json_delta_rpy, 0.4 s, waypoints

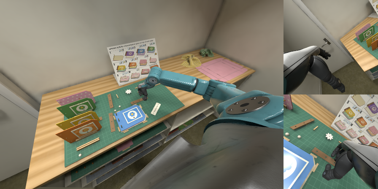R 480 -320 55, -19 20 -96, 95 -20 -24, 18, tips 17 24 107, 17 70 108, 6 44 74. L 361 417 413, 0 0 -100, -100 0 0, 96, tips 15 12 123, 21 -106 124, 4 -106 125. Base. Head -37 47. Camera 121 -48 573, 54 -41 -73, -60 -80 0

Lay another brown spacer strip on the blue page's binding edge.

{"right": {"position": {"x": 16.8, "y": -7.0, "z": -21.7}, "rotation": {"roll": -9.4, "pitch": -9.3, "yaw": 3.3}, "grip": 0.16, "thumb": {"thumb_x": -0.4, "thumb_y": 1.8, "thumb_z": -1.5}, "index": {"index_x": 0.5, "index_y": -4.8, "index_z": -1.4}, "middle": {"middle_x": 0.0, "middle_y": 0.0, "middle_z": -1.1}}, "left": {"position": {"x": 0.0, "y": 0.3, "z": -0.1}}, "base": {"forward": 0.0, "left": -0.2, "turn_left": 0.0}}
